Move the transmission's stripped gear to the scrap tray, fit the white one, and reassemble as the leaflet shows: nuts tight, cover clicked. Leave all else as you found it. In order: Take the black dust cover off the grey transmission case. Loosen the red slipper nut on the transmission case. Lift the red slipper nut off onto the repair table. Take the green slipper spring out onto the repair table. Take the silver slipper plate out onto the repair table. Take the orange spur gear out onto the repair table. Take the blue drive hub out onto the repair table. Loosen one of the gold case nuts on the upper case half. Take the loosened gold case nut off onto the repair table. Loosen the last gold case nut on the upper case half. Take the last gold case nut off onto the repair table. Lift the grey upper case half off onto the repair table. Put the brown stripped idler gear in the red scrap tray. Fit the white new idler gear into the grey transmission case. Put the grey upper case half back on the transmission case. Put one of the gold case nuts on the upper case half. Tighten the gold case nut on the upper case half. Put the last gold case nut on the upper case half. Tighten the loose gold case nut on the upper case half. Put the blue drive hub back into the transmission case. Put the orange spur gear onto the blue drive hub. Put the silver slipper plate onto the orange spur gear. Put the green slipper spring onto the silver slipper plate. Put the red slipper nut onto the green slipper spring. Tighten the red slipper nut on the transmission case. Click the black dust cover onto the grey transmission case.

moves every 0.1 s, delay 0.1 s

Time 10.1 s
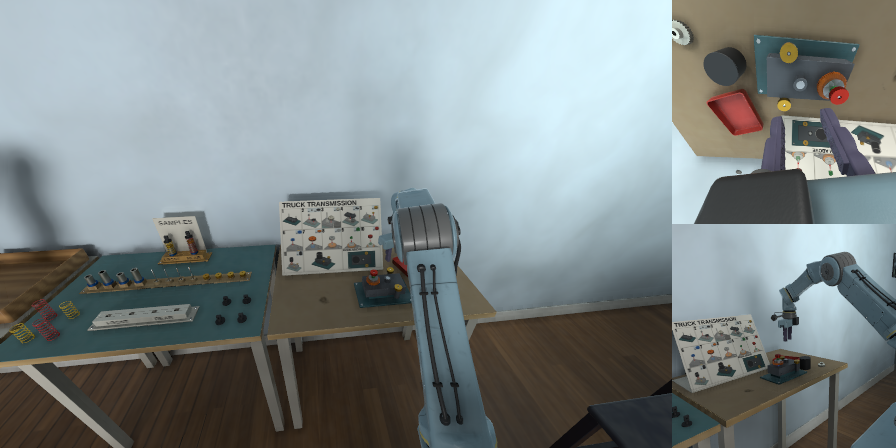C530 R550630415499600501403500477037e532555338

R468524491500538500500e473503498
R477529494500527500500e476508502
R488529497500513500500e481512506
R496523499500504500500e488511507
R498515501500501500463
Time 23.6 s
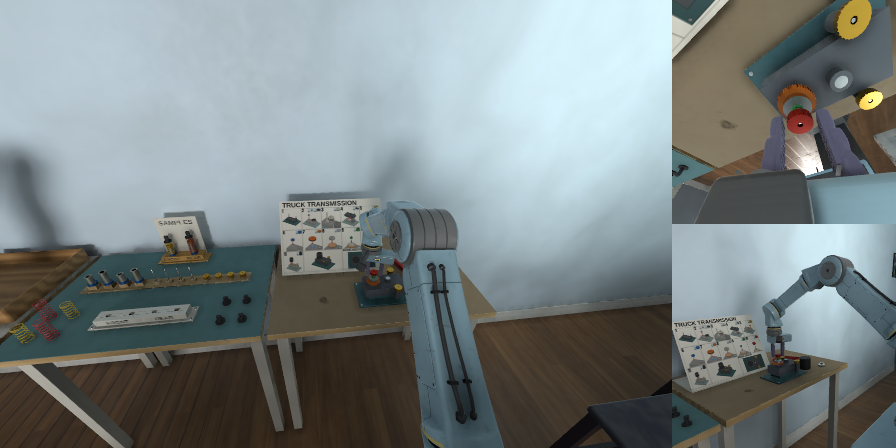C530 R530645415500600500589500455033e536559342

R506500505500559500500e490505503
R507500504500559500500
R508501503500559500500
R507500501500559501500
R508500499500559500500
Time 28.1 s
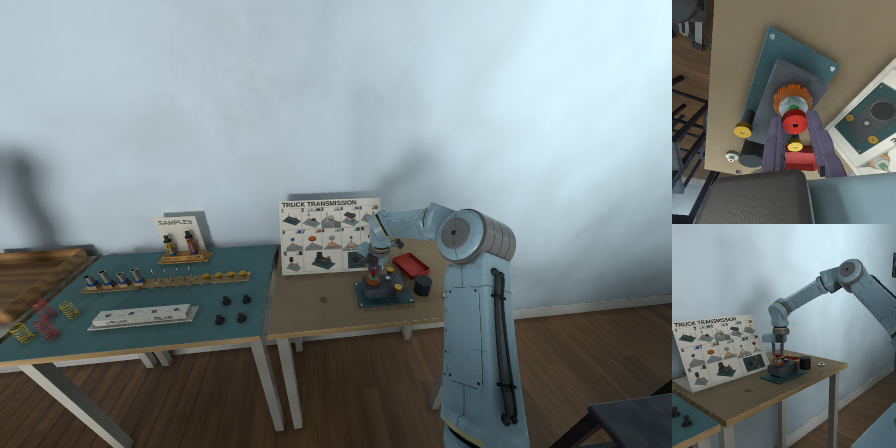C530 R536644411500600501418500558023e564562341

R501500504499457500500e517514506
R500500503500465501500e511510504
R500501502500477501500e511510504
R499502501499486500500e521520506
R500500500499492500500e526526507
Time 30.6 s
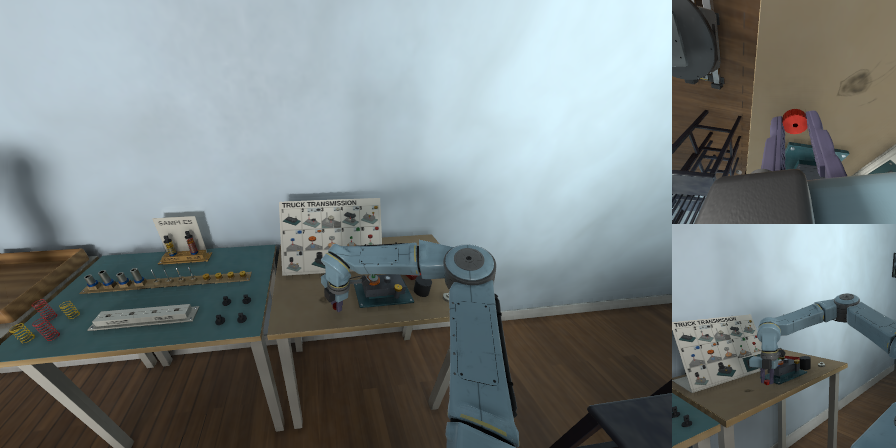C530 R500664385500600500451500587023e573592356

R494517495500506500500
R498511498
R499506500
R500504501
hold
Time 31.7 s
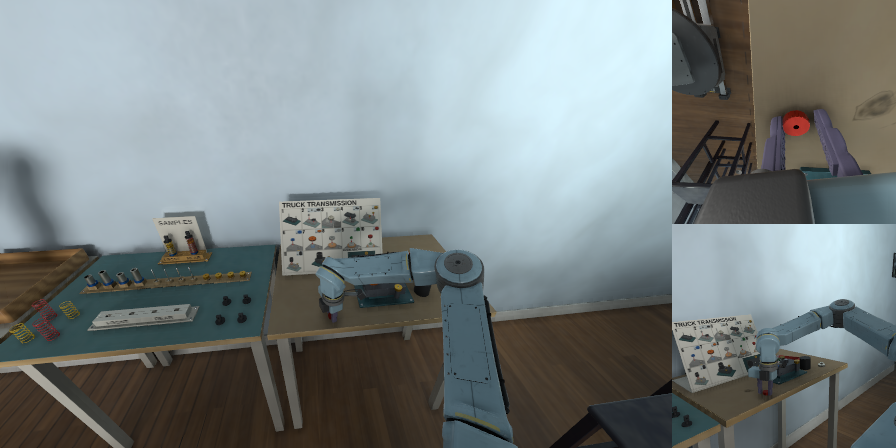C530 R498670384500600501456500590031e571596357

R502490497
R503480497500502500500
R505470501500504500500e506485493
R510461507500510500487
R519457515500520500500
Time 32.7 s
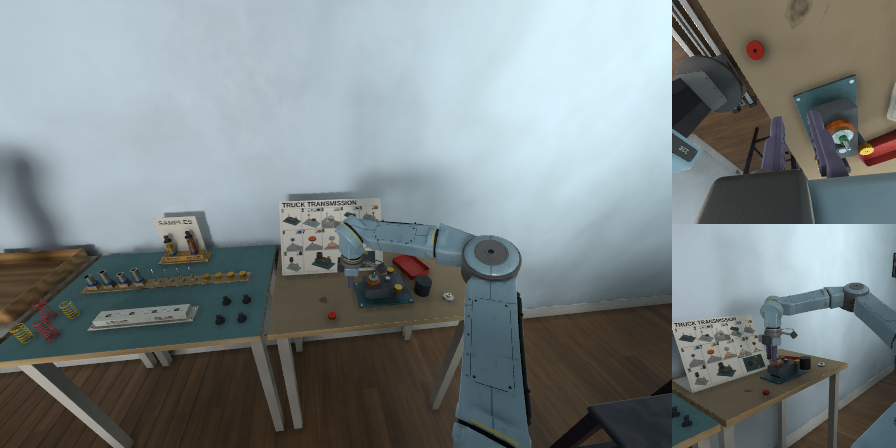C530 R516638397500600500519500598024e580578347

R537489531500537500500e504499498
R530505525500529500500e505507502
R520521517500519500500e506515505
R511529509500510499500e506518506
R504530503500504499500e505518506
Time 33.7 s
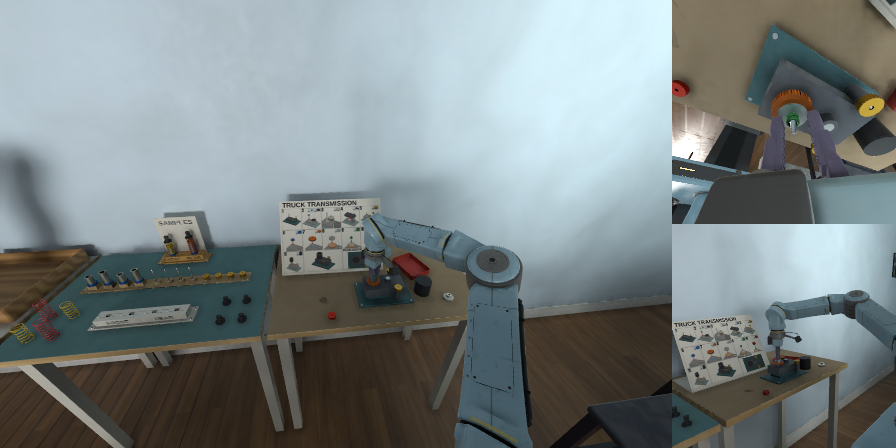C530 R532648411500600500568500573017e584588349

hold
R500500500
hold
hold
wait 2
R500494500
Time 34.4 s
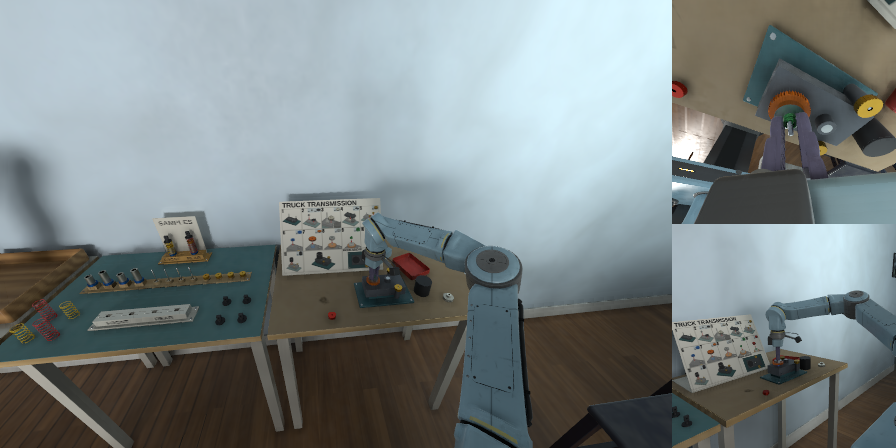C530 R533649412500600500568500573013e584588350

R500488500
R500479500
R499475499
R495481493e500490495
R491493486
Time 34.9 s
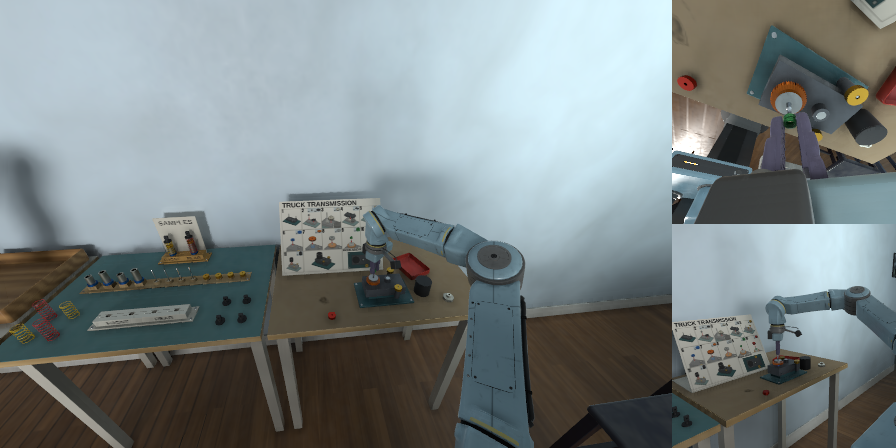C530 R532639411500600500568500573013e583582348

R486509478
R480522471
R477533467e508515503
R477539467e507521506
R479542469e503523508
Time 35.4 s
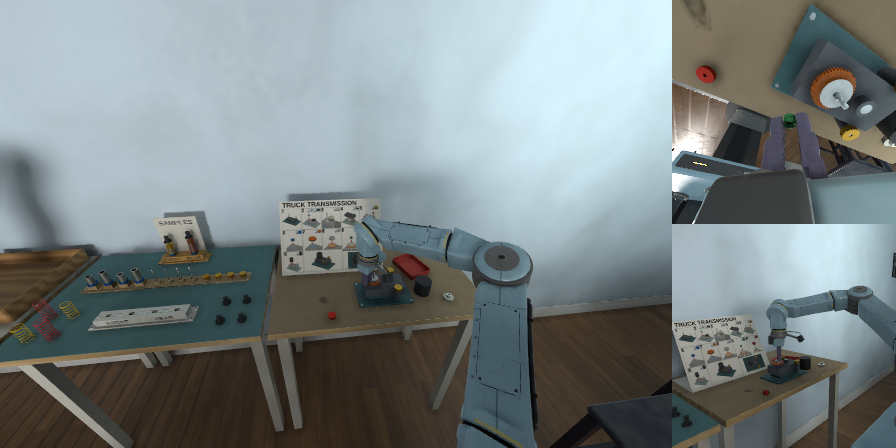C530 R523649397500600500568500573013e586587348

R482541474e501523508
R488534483e500520507
R493526490e500517506
R497518495e500511504
R499511499
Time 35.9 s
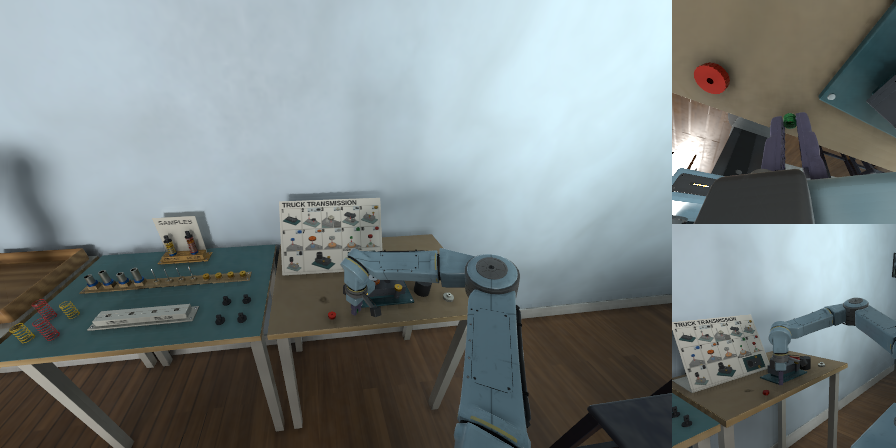C530 R516668386500600500568500573013e586597352

R500506500
R500503500
R500502500
hold
hold
R500502500500500500510
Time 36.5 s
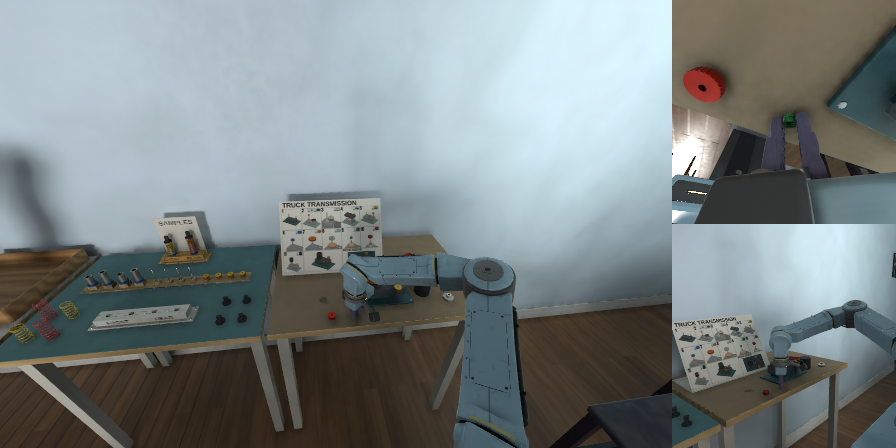C530 R516670387500600500568500573013e586597352

R500501500500500500507
hold
hold
R499496500500500500504
R498489498
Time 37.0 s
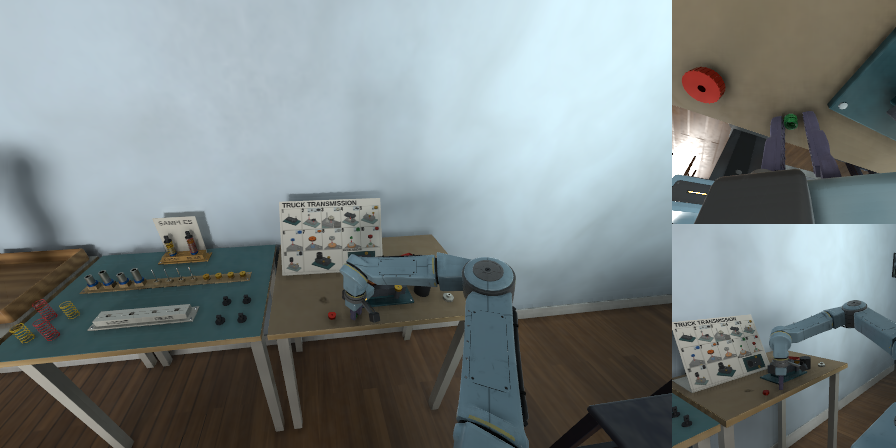C530 R516669386500600500568500573023e586597352

R499477499
R502464502e501479492
R506453509500500500520e501474489
R512449518e499471488
R518451527e498473489
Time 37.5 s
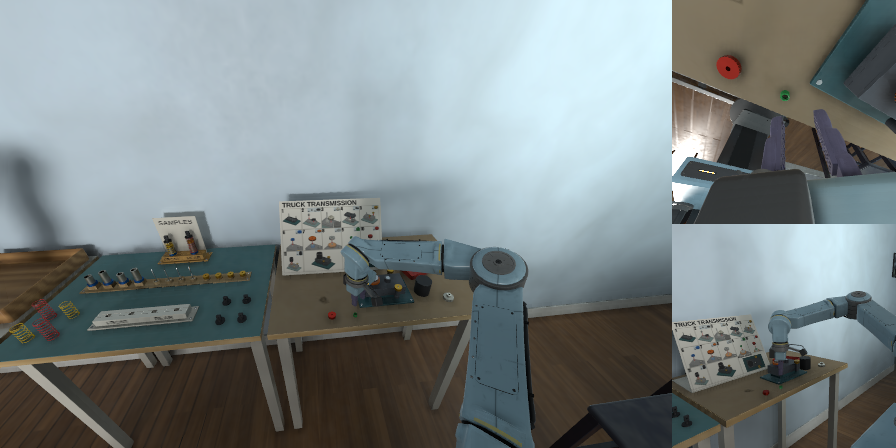C530 R518649390500600500568500573043e586584347

R523460535e496481493
R525474538e494491498
R524489536
R518504526
R509517513
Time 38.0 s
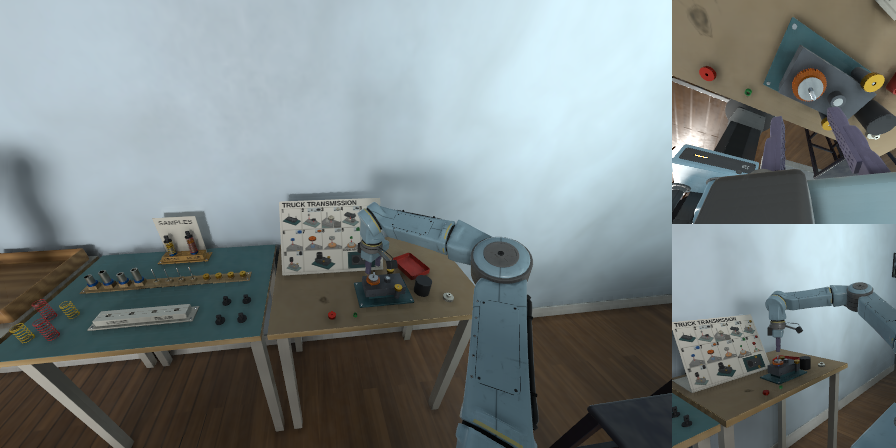C530 R530637408500600500568500573044e583580347

R502525505
R500528501e505518506
R500525500
R501516501
R501508501500500500460
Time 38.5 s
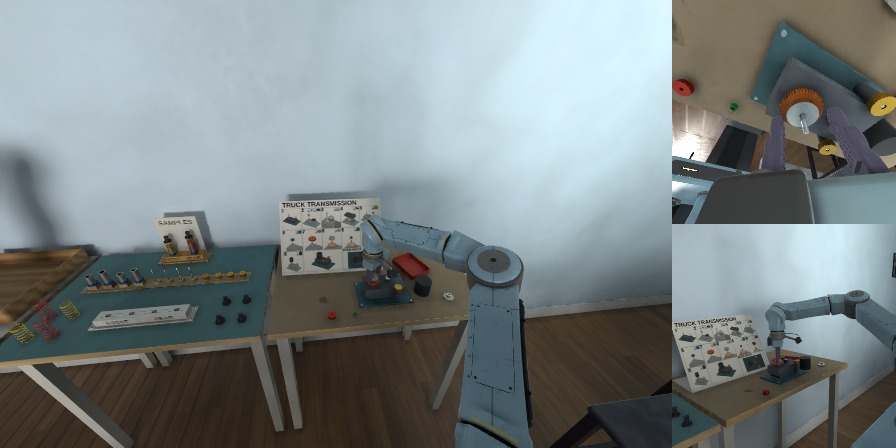C530 R530650409500600500568500573044e584588350

R502503502500500500460
R502501502500500500460
R500500501501500500466
R500500500
hold
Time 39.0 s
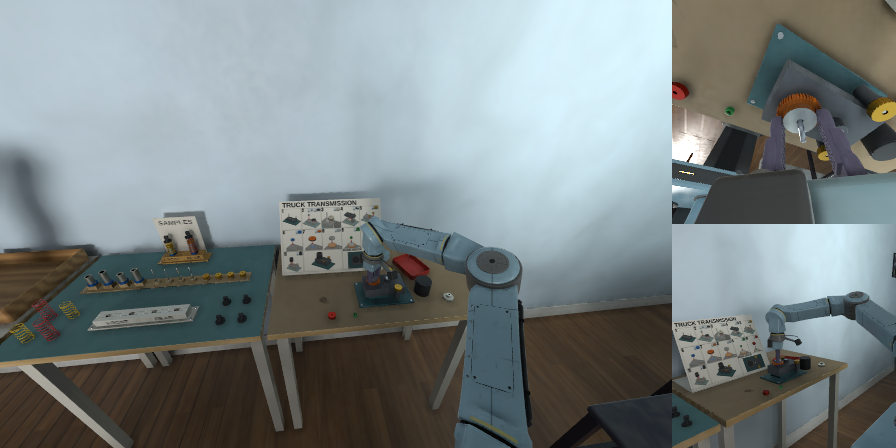C530 R531651410500600501568499573033e584588350

hold
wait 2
R500494500
R500486500
R500475500
R498469501e495486496
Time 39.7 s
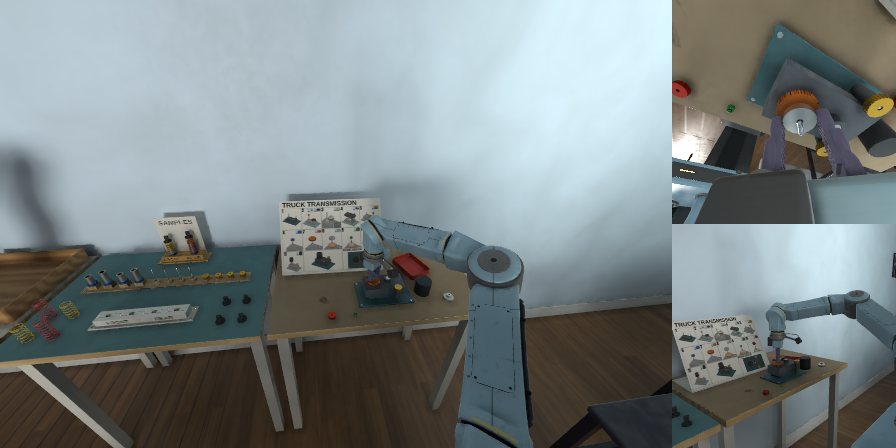C530 R531647410500600501568499573033e584585348

R493474505499502500500e489490500
R487486513499505500500
R477502523500508500500
R469516529500510500500
R466531532500512500500
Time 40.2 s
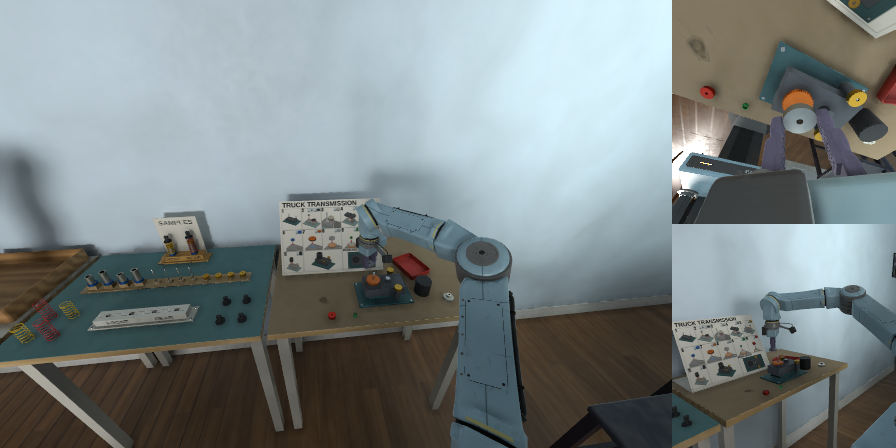C530 R523639417500600500575500567033e570586354

R468540531501512500500e459537523
R474547525501509500500e467541519
R482549518501506500500
R491541510501504500500
R496532504
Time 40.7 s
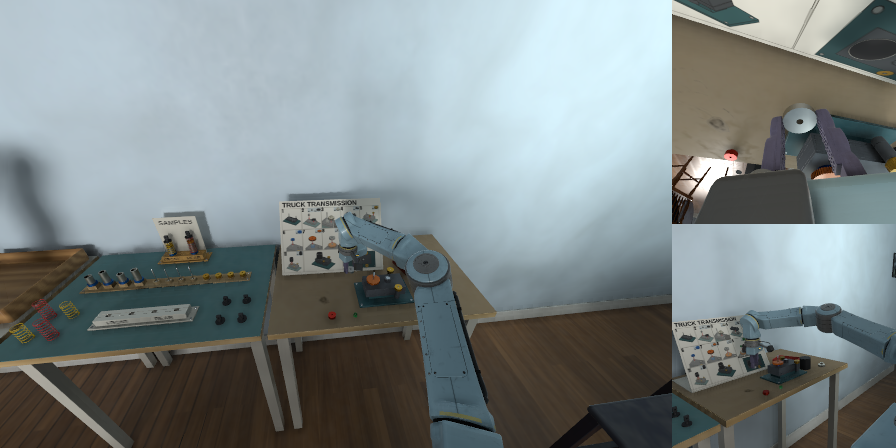C530 R510662430500600500584500554033e554604363

R499520501
R500512500
R500506500
R501503500
hold
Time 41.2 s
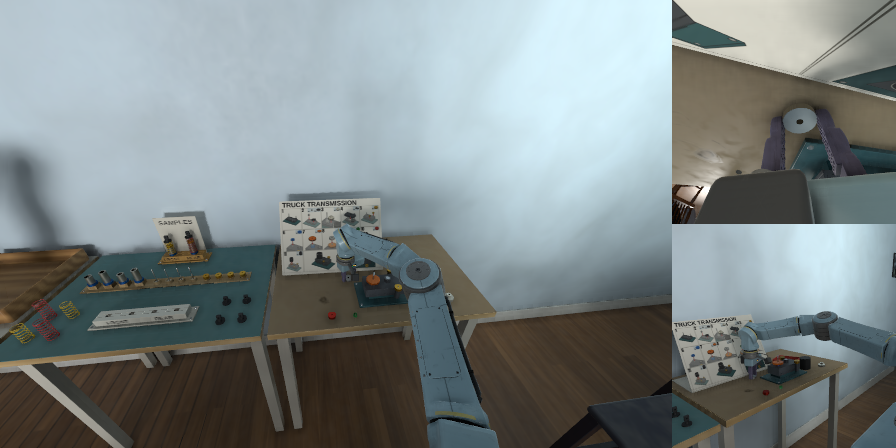C530 R509670430500600501585500553033e554607363

R500502500
hold
hold
R500502500500500500510
R500501500500500500507
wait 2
R499496499500500500504
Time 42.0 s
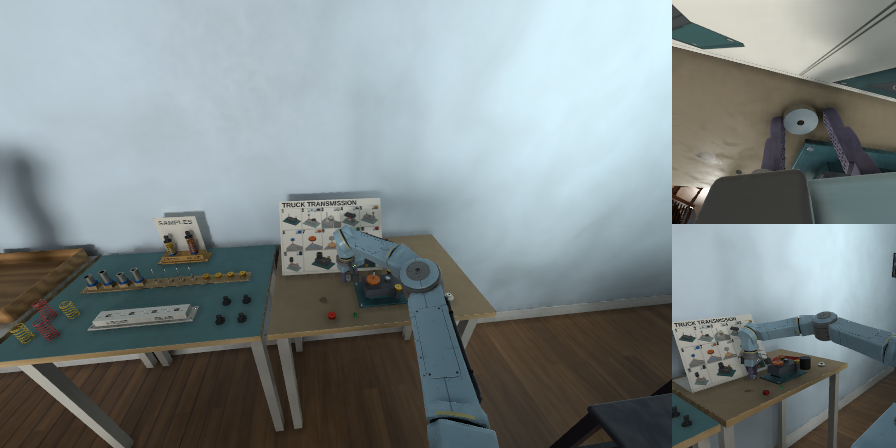C530 R509670430500600501585500553040e554607363

R498491498
R500483496500499500500
R505474492499497500500e510485496
R513466485500495500513
R522463477500492500500
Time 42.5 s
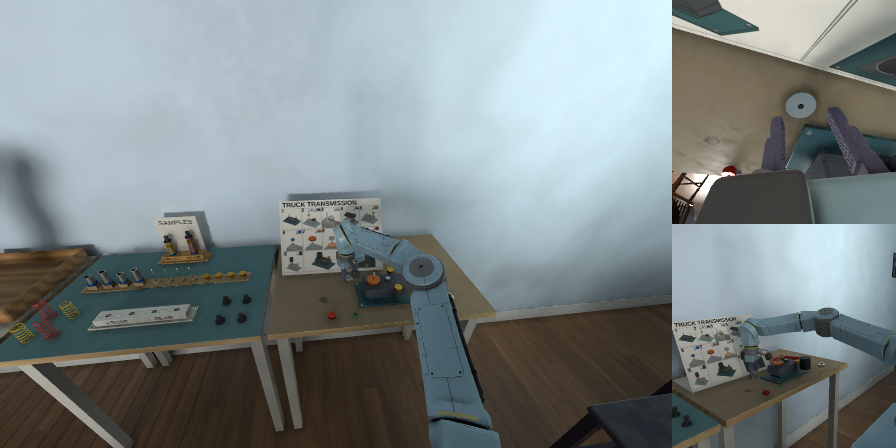C530 R510661428500600500583500555046e559600361

R529464470500490500500
R532469467499489500500
R530479468499489500500e541480479
R525492473499491500500
R518506481499493501500
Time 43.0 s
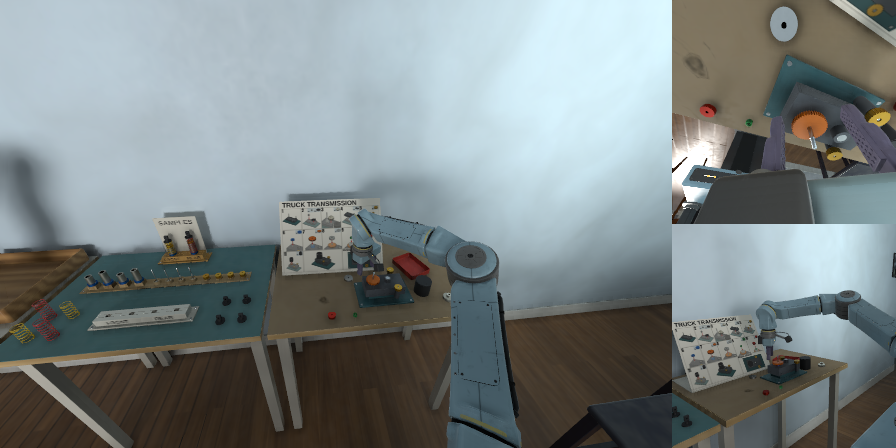C530 R525646412500600500572499570057e580586351

R510515490
R504518496500498500500
R502513499
R501507501500500500460
R502503502500501500460
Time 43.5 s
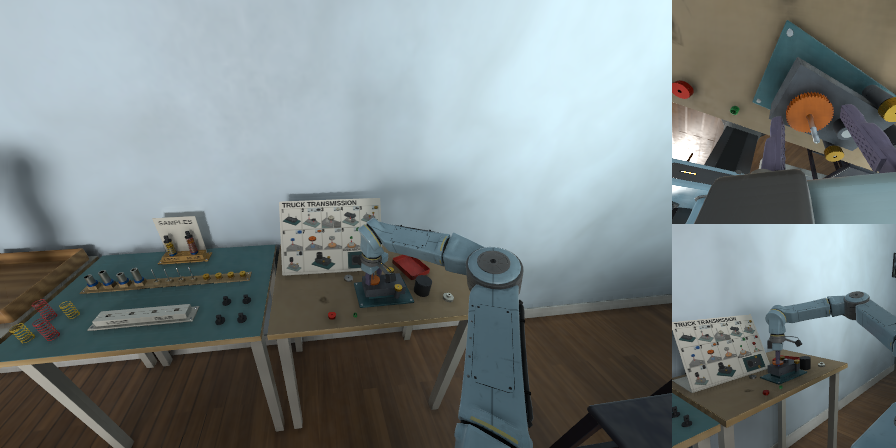C530 R530652408500600500568500573056e585589350

R501501502500500500460
R501500501500500500460
R500500500500500500490
R500500500500500500490
R500500500500500500490
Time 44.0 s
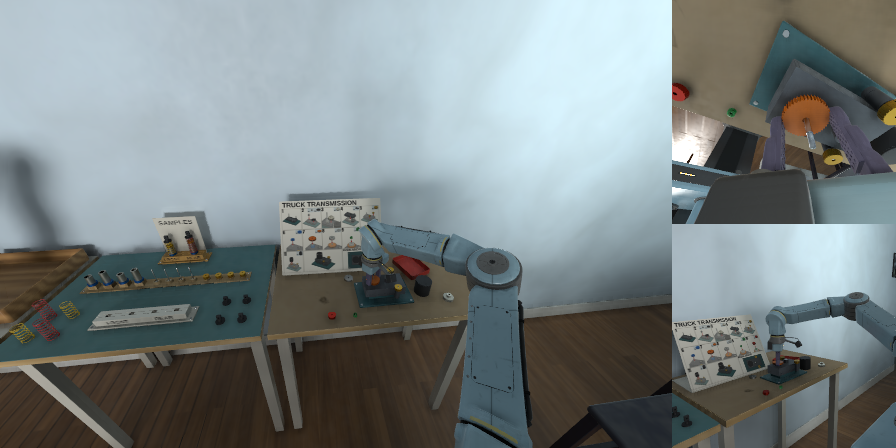C530 R530653408500600500568500573045e585589350

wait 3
R500494500
R499486500
R499475500e497487496
R499468500e496484495
R498470499
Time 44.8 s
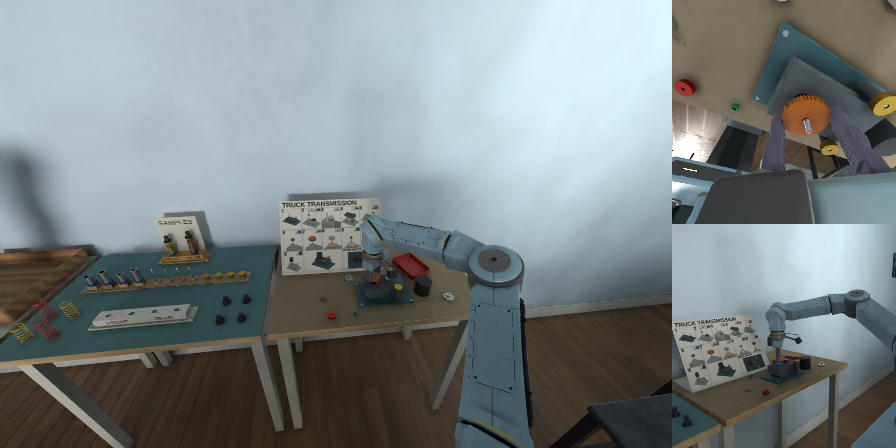C530 R530645408500600500568500573045e584584348

R496478498
R486491494
R473500490
R461509485e484505509
R453515481e481510513
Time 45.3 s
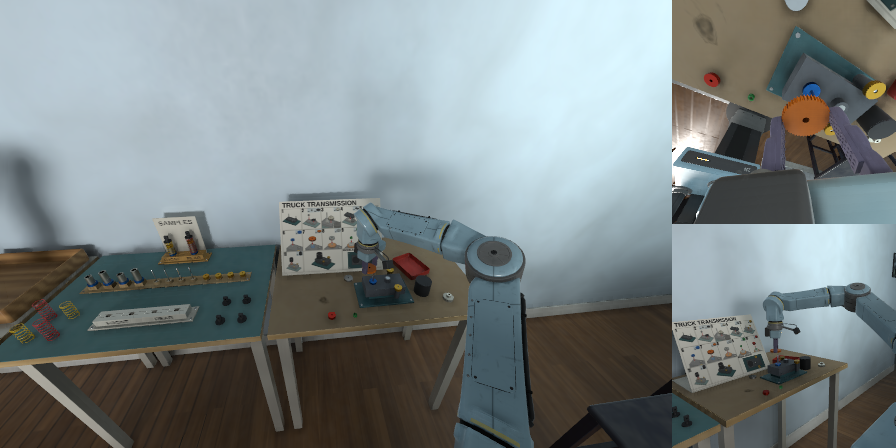C530 R519639404500600500568500573045e578581349

R449520479e477512514
R447521479e472512515
R447523479e469514515
R449523479e468515514
R450525479e466517513
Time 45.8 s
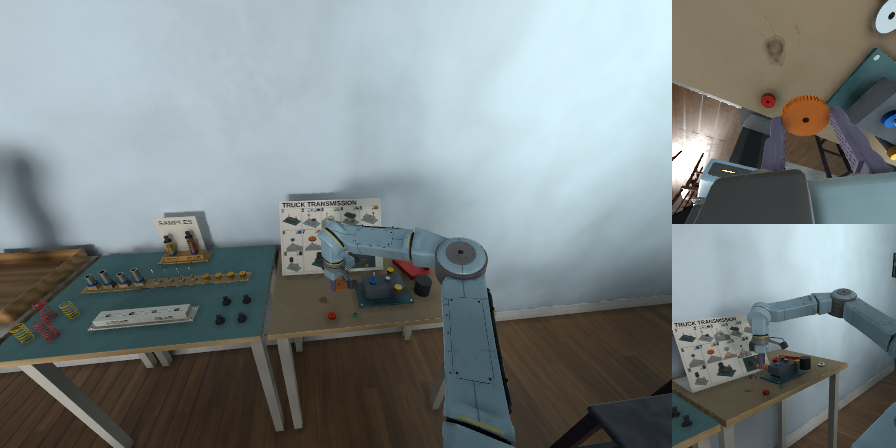C530 R493649394500600500568500573045e563588357

R450526480e463517512
R452527481e463520511
R457527482e465520509
R468524486e474517506
R479520491e483514504
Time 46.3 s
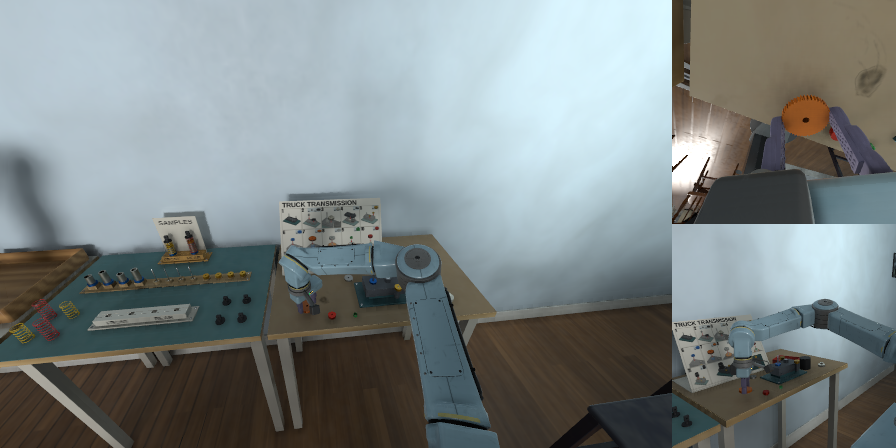C530 R469664383500600500568500573045e544598362

R490514497
R497510499
R500505500
R500503500
R500502500
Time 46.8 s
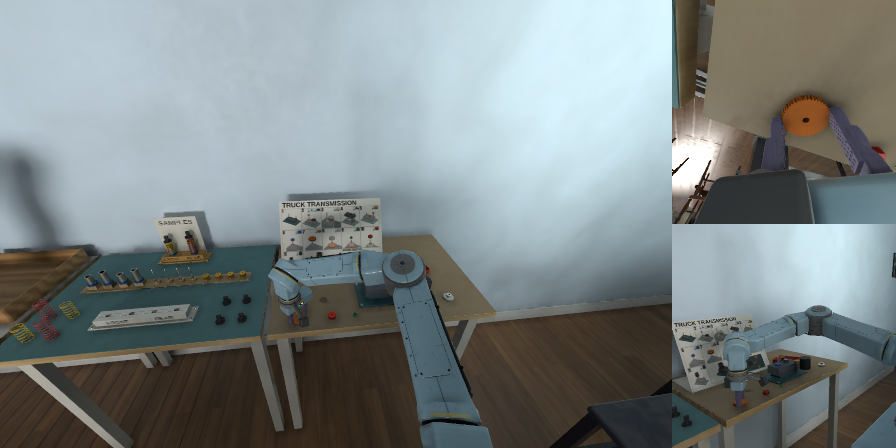C530 R465670382500600500568500573045e542601363

hold
hold
R500501500499500500510
R500501500499500500508
R500500500
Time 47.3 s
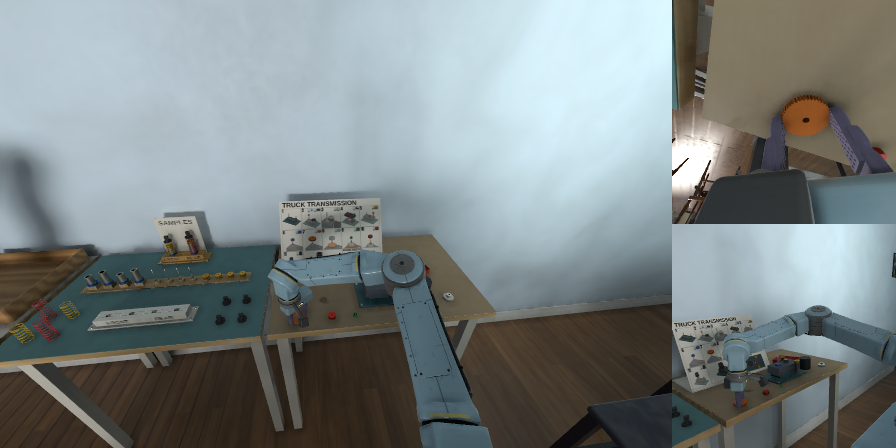C530 R465670382501600500568500573054e541601362

hold
R499496499
R498491498500500500504
R503482500
R512473504e513485496
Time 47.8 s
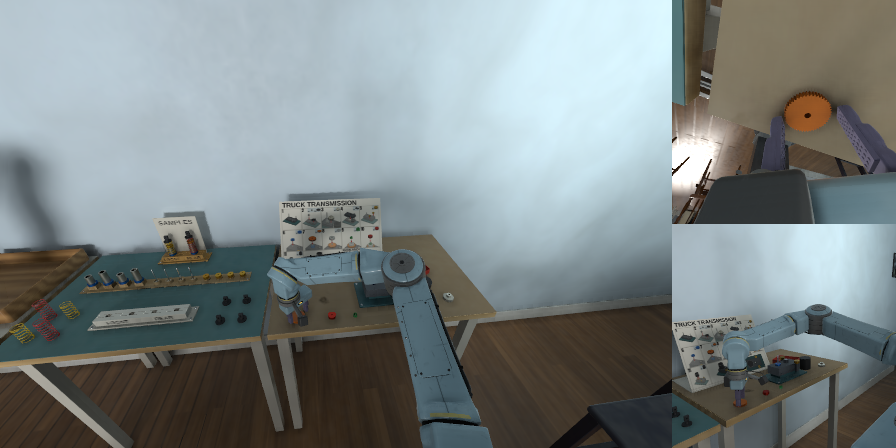C530 R466664382500600500568500573057e542598362

R525467510500500500479
R538466516
R546468520
R549472521e538482488
R551475522e537486488
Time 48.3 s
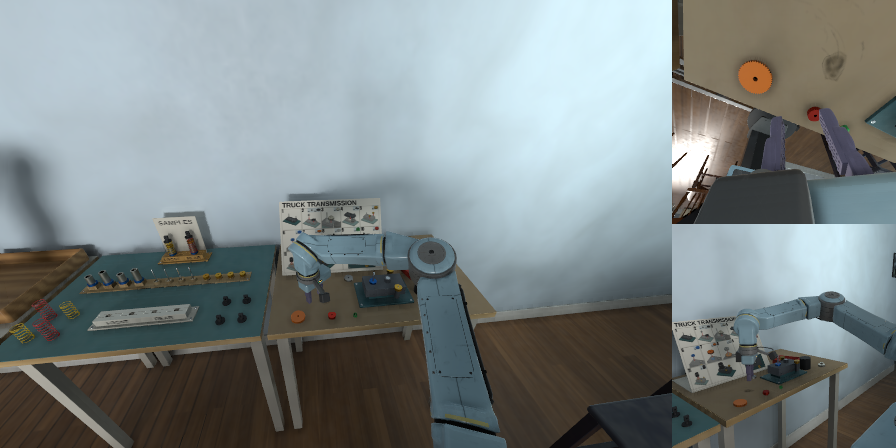C530 R485648390500600500568500573036e558587357

R553477522e535487487
R553479522e532487486
R554482523e529489486
R555485524e527492487
R554489523e525496488
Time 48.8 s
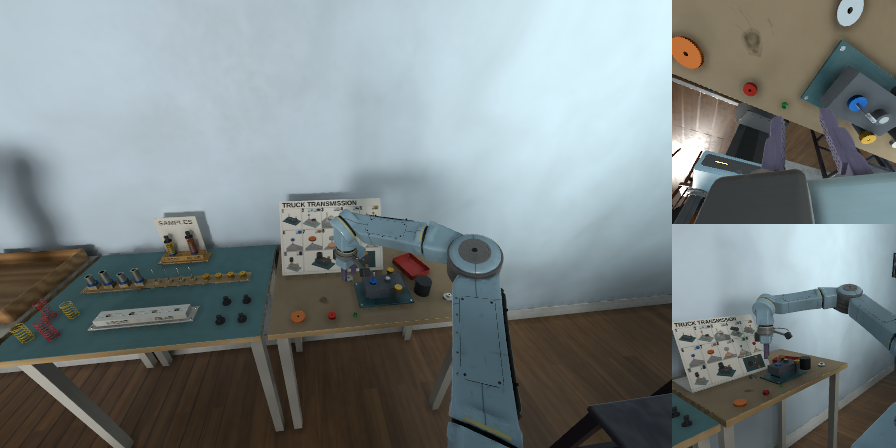C530 R514638403500600500568500573036e575581350

R547497520
R537507515
R523518509500500500500
R510528505
R502532502e506520506
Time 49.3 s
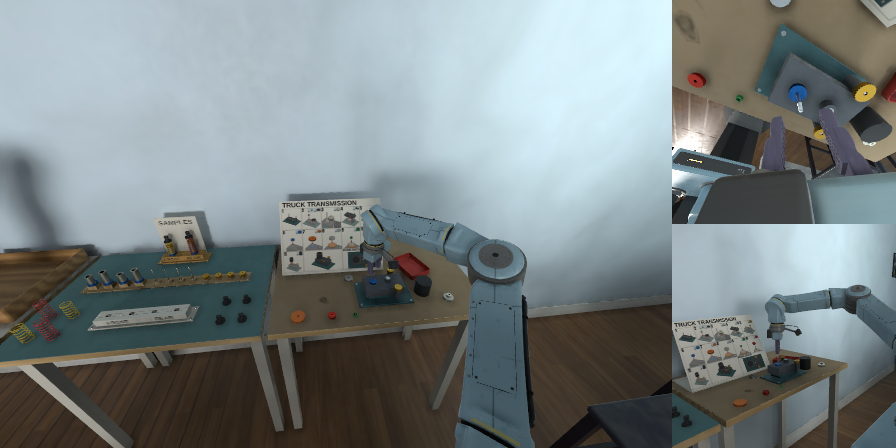C530 R531643410500600500568500573036e583584348

R499531500e505520506
R500523500e504515504
R501515500
R501507501500500500464
R502502502
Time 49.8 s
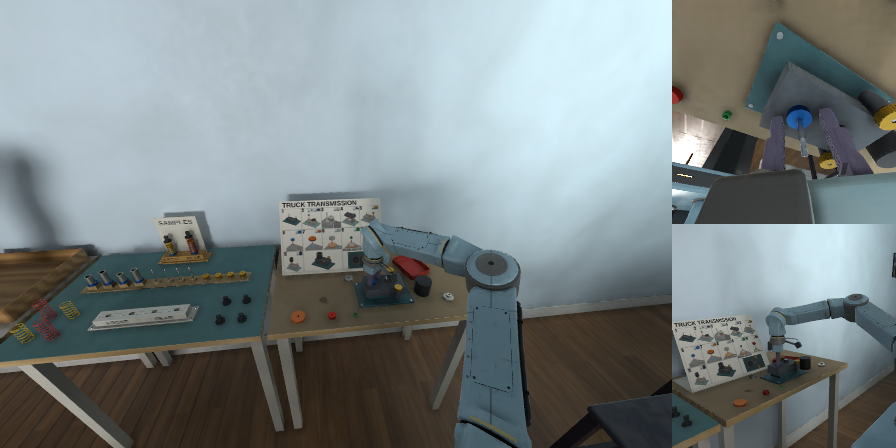C530 R531654410500600500568500573035e585591350

hold
hold
R500500500
hold
hold
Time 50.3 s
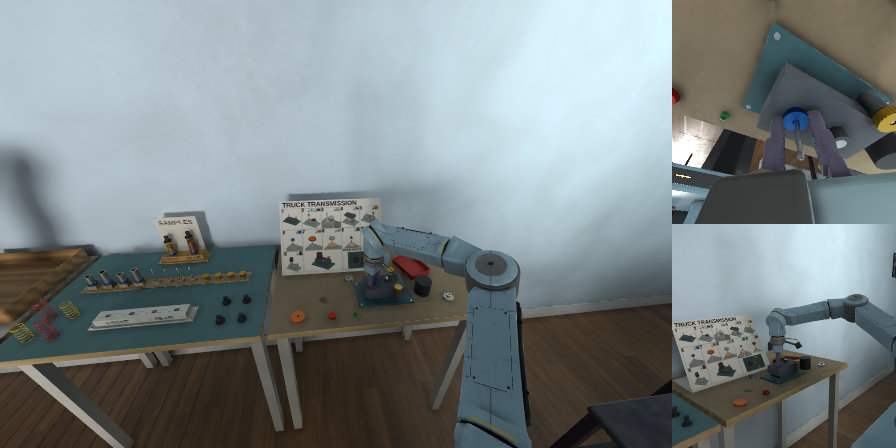C530 R532654410500600500568500573025e585591350

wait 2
R500495500
R500487500
R500476500
R500467500
R500461499500502500500e495479493
R500462498500506500500e496481493
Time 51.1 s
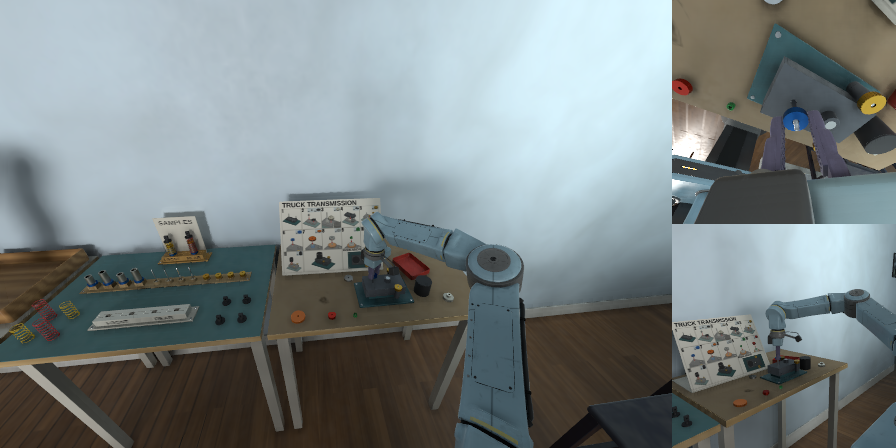C530 R532643410500600500568500573025e583583348

R502473494499515500500e500485492
R503485491500526500500e505490492
R505501488500535500500e512499493
R506512486500539500500e515504494
R507521486499541500500e516509496
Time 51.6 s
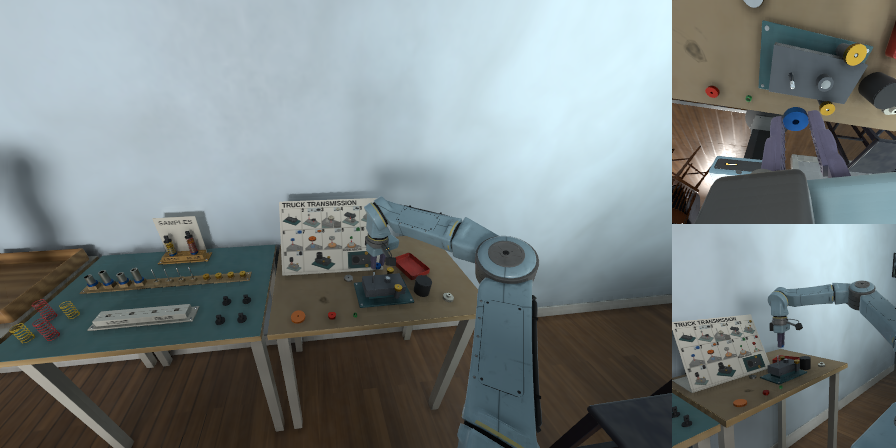C530 R533635405500600500595500530025e587579344

R508526486499542500500e518514497
R508529486500541500500
R508532486500541500500
R509534485500542500500e519521497
R510536486500541500500e519525498
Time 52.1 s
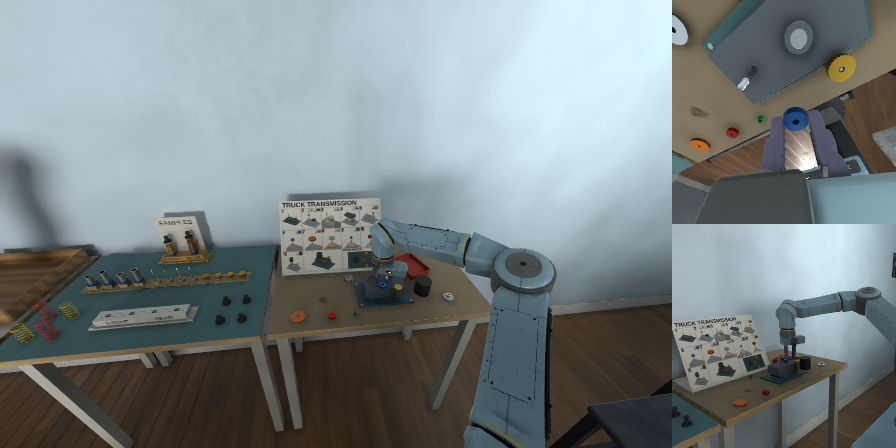C530 R537650398500600500592500461025e596588343

R510537486500539501500e519526497
R508534488500532501500e515523498
R506528492500523500500e510518499
R503519496500513500500e504512501
R502512498e502509501
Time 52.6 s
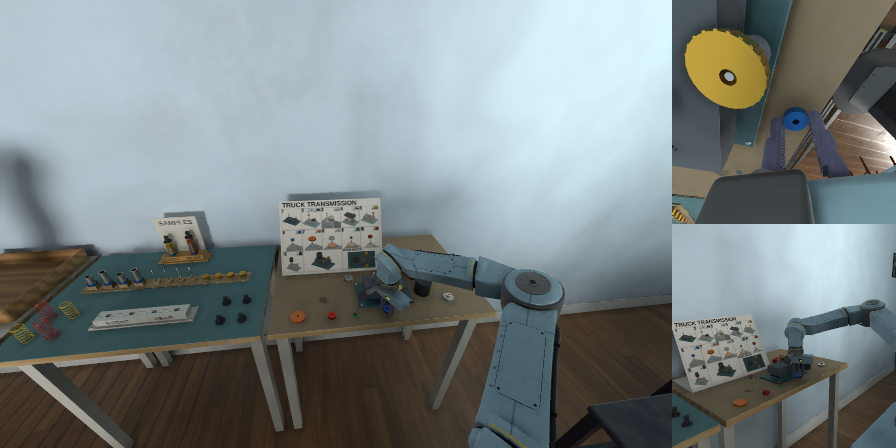C530 R542668392500600501555501417025e603599342

R501507499
R500504500
R500502500
hold
hold
R500502500500500500510
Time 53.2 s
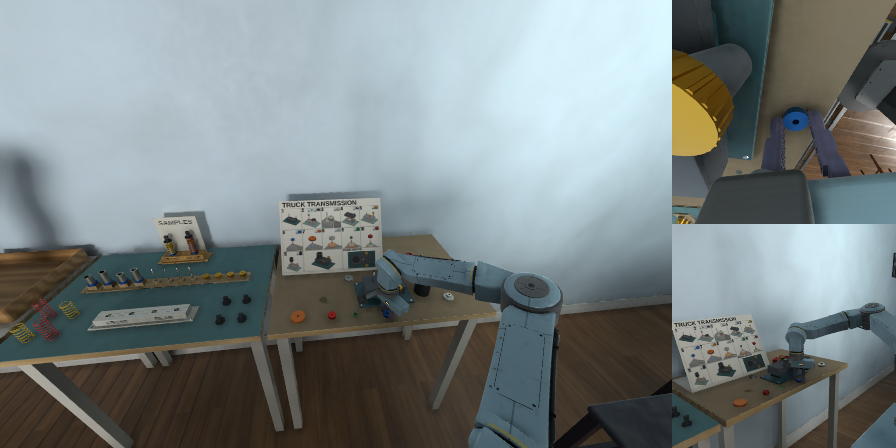C530 R542669392500600500555501416025e604600342

R500501500500500500507
hold
hold
R500498501500500500504
R499492502
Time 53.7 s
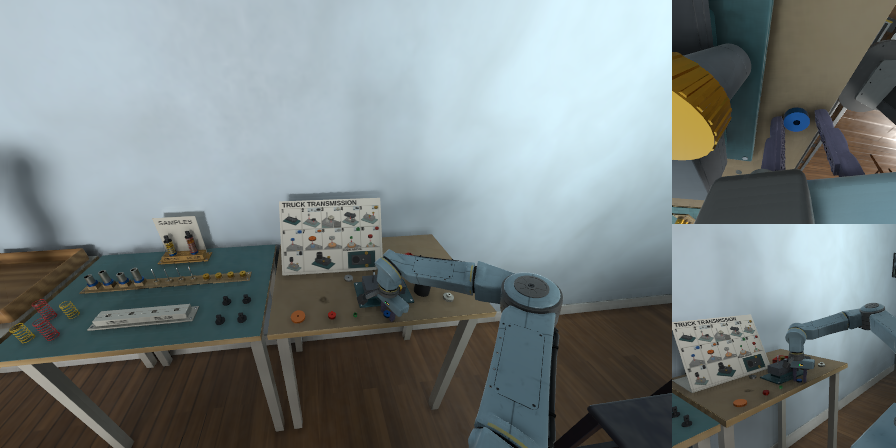C530 R542669392500600500555500416032e603600342

R499483504500503500500
R502472505500515500500
R505468506500524500500
R504480504500517500500e495478495
Re490473496
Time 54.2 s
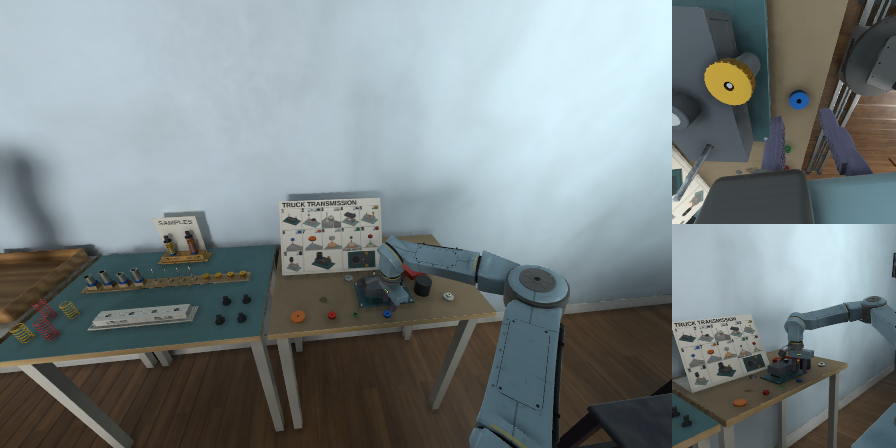C530 R543657394500600500533501406036e601591340

R500500500e486471497
Re484470496
Re482471496
Re481472497
Re480474497
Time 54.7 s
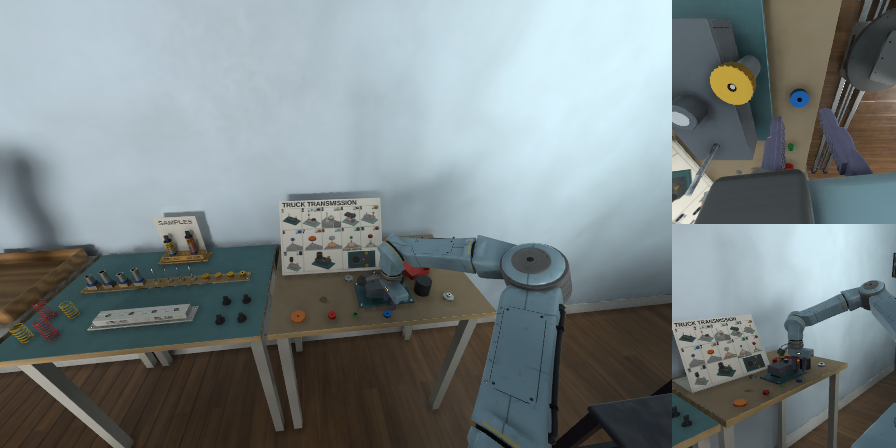C530 R543658394500600500532501405036e593575338

Re478476497
Re477477497
Re476478497
Re476481498
Re476483498
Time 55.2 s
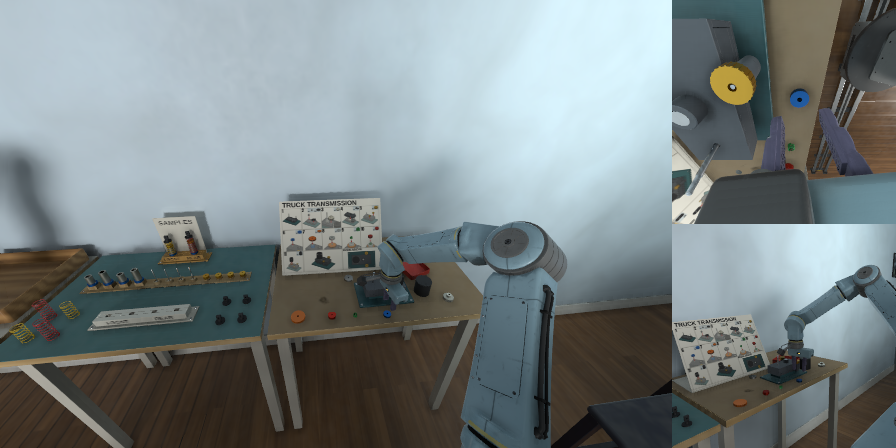C530 R543658394500600500532501405036e581563336

Re476484498
Re476486499
Re476487499
Re475489499
Re476491499
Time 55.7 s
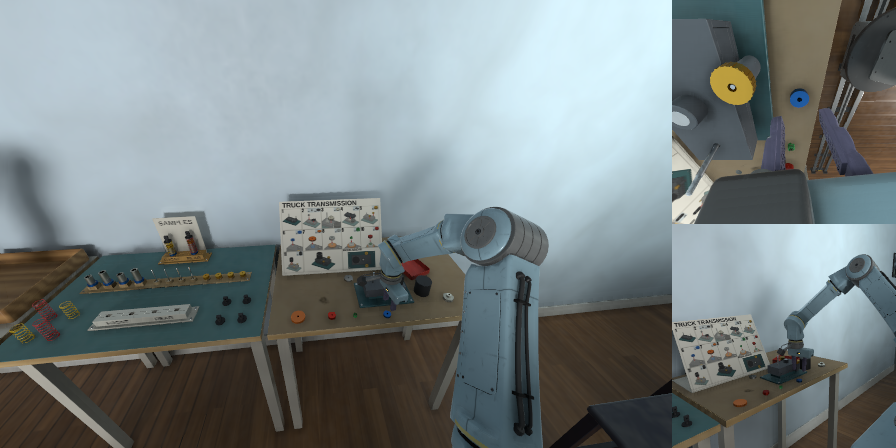C530 R543658394500600500532501405036e567556335

Re476492499
Re477493499
Re477494500
Re477495500
Re477496500
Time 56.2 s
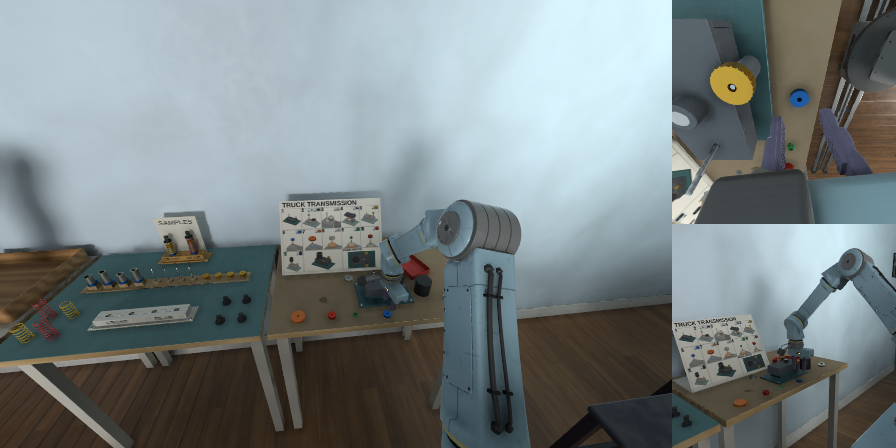C530 R543657394500600501532501405036e555552335

Re477497500
Re478498500
Re478499500
Re478499500
Re478500501
